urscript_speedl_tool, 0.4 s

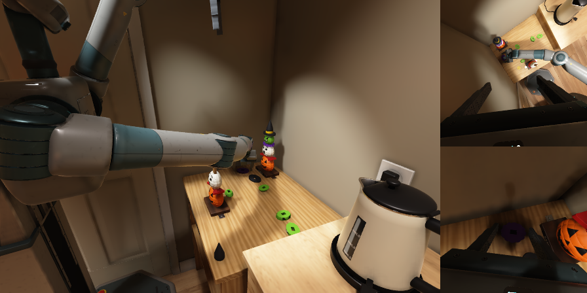R 114 558 1017, 4 83 56, 100 0 -7, 85. L -4 -136 914, 7 100 -1, -9 0 -100, 128. Base. Camera 577, -1 38 93, 100 3 0

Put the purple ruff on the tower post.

speedl(in_tool([0.000, 0.003, 0.000, 0.00, 0.00, 0.00]), a=5) # right
rq_move(132) # right
speedl(in_tool([0.000, 0.000, 0.000, 0.00, 0.00, 0.00]), a=5) # left
rq_move(0) # left
set_base([0.000, 0.000, 0.000])
